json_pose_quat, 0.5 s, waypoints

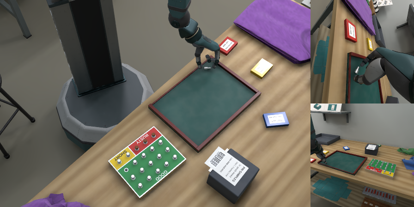R 427 357 31, 33 -12 -94, 34 94 0, 22, tips 15 21 124, 15 73 126, 7 44 74. Camera 1164 -145 1133, -50 19 -84, 38 93 -1
{"arm": {"position": [0.427, 0.357, 0.031], "rotation": [0.176, 0.171, 0.969, -0.033], "gripper": 0.022, "thumb": [0.015, 0.021, 0.124], "index": [0.015, 0.073, 0.126], "middle": [0.007, 0.044, 0.074]}}

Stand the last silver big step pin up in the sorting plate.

{"arm": {"position": [0.428, 0.358, 0.022], "rotation": [0.176, 0.169, 0.969, -0.033], "gripper": 0.017, "thumb": [0.015, 0.027, 0.124], "index": [0.015, 0.067, 0.126], "middle": [0.006, 0.043, 0.074]}}
